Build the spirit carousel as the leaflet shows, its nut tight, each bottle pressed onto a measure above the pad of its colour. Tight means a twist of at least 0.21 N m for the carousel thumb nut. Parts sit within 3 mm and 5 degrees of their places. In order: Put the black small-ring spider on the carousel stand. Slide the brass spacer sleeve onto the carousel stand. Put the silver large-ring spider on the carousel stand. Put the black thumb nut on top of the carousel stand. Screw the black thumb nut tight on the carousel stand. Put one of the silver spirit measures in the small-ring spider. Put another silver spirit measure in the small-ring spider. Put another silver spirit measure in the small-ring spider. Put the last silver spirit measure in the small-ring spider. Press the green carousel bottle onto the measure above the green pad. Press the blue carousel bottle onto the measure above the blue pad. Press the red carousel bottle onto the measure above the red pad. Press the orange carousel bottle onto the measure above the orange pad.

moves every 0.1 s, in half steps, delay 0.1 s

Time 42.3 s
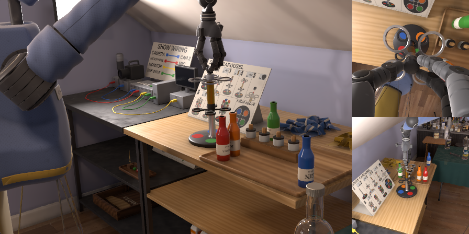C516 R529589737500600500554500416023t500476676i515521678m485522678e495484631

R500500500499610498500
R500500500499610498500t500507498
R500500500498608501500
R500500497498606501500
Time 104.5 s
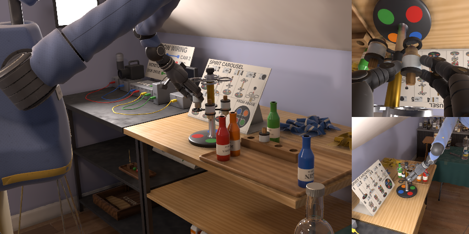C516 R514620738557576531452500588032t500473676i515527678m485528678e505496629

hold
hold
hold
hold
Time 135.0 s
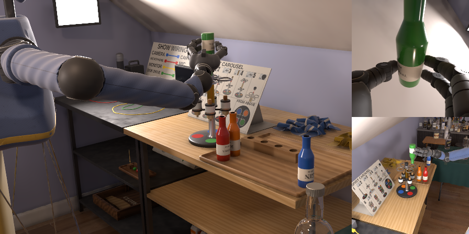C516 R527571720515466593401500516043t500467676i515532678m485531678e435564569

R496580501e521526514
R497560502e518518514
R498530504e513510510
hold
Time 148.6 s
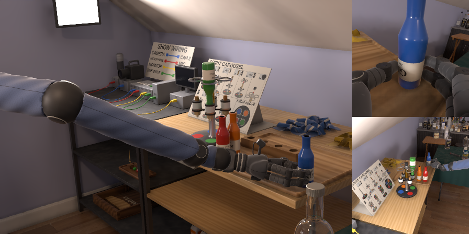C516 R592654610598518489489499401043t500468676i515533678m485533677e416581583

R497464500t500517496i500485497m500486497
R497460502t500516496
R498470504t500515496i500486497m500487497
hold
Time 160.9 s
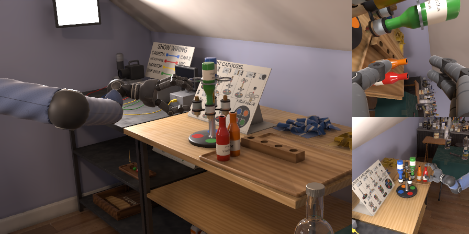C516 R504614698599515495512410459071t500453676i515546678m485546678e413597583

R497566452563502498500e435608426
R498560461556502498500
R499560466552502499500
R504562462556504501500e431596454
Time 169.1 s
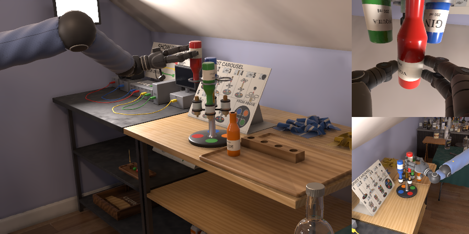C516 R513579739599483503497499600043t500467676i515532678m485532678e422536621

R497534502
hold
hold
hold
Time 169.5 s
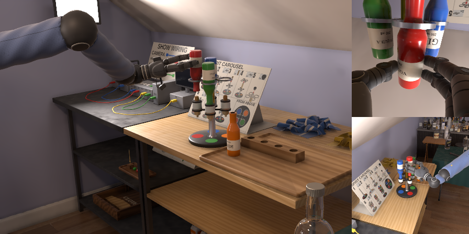C516 R513584739599483503497499600043t500467676i515532678m485532678e423537623

R494506502499500498500
R492516503
R494526505
R497528502t500514496i500490498m500490498
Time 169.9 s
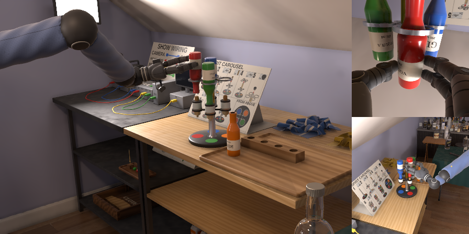C516 R512587739598483503497499600043t500467676i515532678m485532678e423536626

R497532500t500519494i500486497m500486497
R497528500t500520494
R497526502i500484496m500485496
R497518502
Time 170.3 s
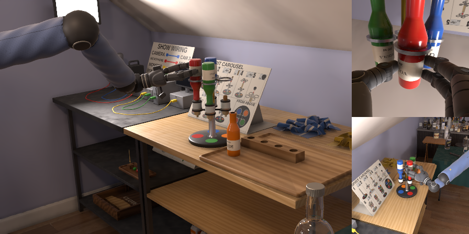C516 R512594739598483503497499600042t500468676i515532678m485532678e423537629

R496510501
hold
Rt500518494i500485496m500486496
R498508501
R498506501
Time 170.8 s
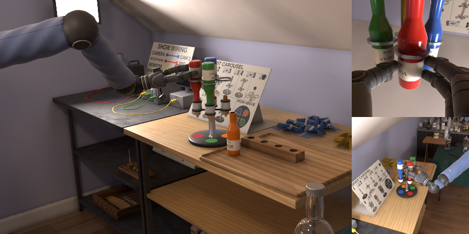C516 R512594739598482503497499600042t500468676i515532678m485532678e423537630

R498496501
R497484500
R497484500
hold
R494492502
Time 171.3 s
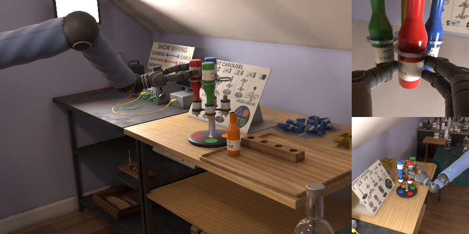C516 R512593739598483503497499600042t500468676i515532678m485532678e423537628

hold
hold
hold
R497500502
R497504502
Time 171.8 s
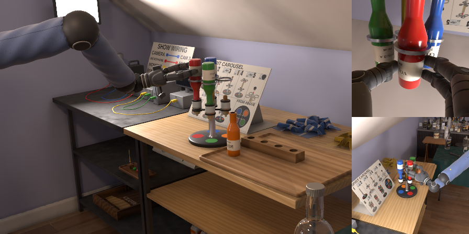C516 R512593739598483503497499600042t500468676i515532678m485532678e423537628

R497506502
R498504501t500513496i500489497m500489498
Rt500505499i500496499m500496499
Rt500499500i500501500m500501500
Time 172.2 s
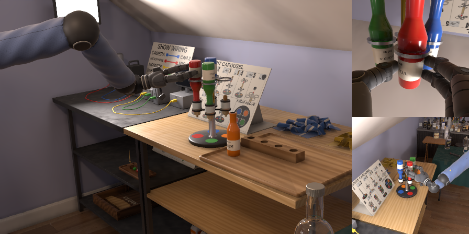C516 R512594739598483503497499600043t500467676i515532678m485532678e423537629

Rt500498500i500502500m500502500
Rt500497500i500503500m500503500
Rt500496500i500504500m500504500
Rt500496500i500504500m500504500
Rt500497500
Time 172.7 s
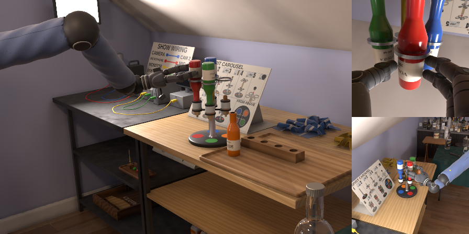C516 R512594739598483503497499600053t500462676i515537678m485537678e423537629

Rt500498500
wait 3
R473494500500500503500
R446488501500500510500
R420478500499498518500
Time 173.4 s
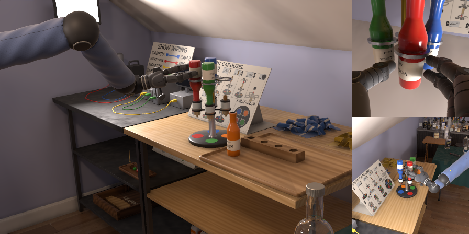C516 R509594739599484503497499600055t500460676i515538678m485538678e423539625

R408472494504496522500
R398476474521486522500
R392486456540476520500
R395496439554468519500
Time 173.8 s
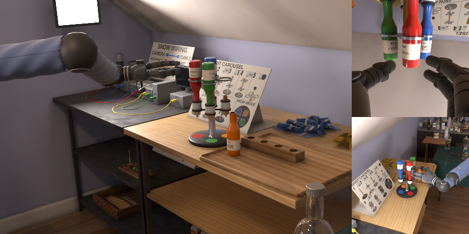C516 R490590735600500509491489599055t500460676i515538678m485538678e422555601

R397508432562466519500e456446378
R401518424561468522500e448430384
R405520423559470526500e442456379
R412522426553472528500
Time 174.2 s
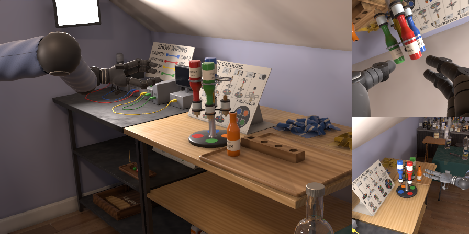C516 R469593721594506533475448581055t500460676i515538678m485538678e412544577

R419524431546474525500e433550360
R434522445536480521500e436558378
R452512463525484516500e438554404
R472506483513490510500e458536437
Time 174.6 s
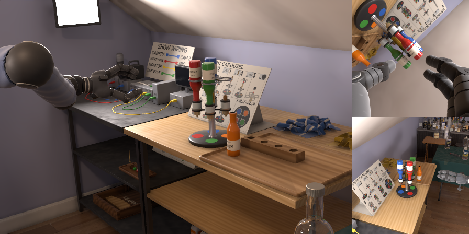C516 R454597708586509550475422558056t500460676i515538678m485538678e399555553

R489500496e478514471
Re492502489
hold
hold
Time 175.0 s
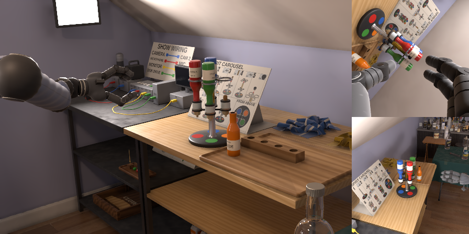C516 R452598707584510553476419554056t500460676i515538678m485538678e397556550

hold
B505498504
B513496511
B522493519
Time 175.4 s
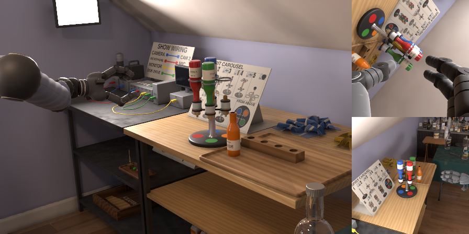C516 R452597708584510553475419554056t500460676i515538678m485538678e401556552

B531490526
B539487532
B545485537
B550484542
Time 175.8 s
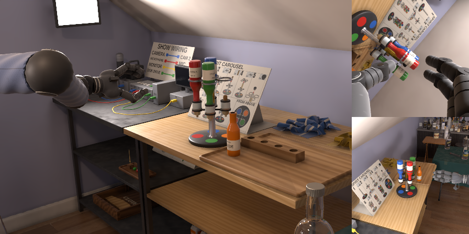C516 R465598723579510560471419552056t500460676i515538678m485538678e429556564

B554483545
B556483546
B556483546
B554483545
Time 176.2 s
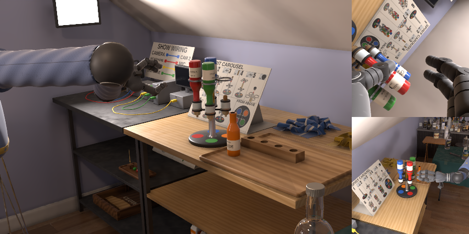C516 R482598749571510570465419548056t500460676i515538678m485538678e467556587

B550484541
B544486537
B537488531
B529490525
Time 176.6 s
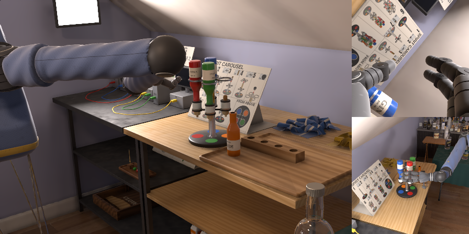C516 R495598774563510577460419543056t500460676i515538678m485538678e496556610

B521493517
B511496509
hold
hold
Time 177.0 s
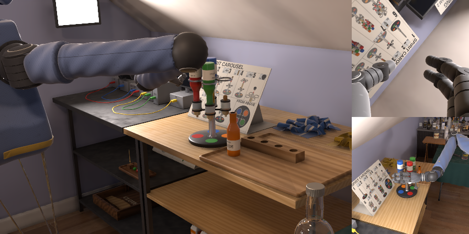C516 R498598783559510580458419542056t500460676i515538678m485538678e505556617

hold
hold
hold
hold
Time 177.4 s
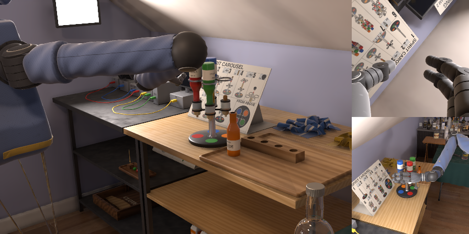C516 R498598783559510580458419542056t500460676i515538678m485538678e505556617

hold
R496494498501500502500
R498484481503496508500
R498472461509494516500
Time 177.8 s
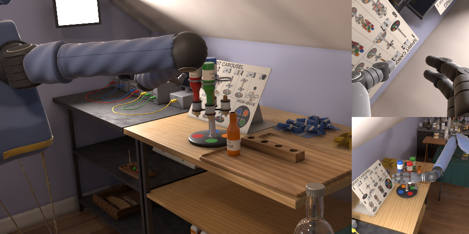C516 R498598782559510580459419541056t500460676i515538678m485538678e503555614

R498460434513490528500
R499454418515486536500e427464345
R500452410514484539500e412478336
R500452410513484540500e404502342
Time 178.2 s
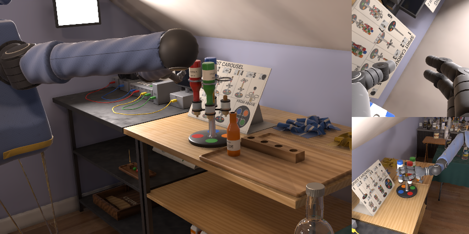C516 R498590768550513585473408530056t500460676i515538678m485538678e491550586

R503454410512486543500
R506456408511486544500
R509458406510486547500
R516460401510486550500t500498500i500501500m500502500
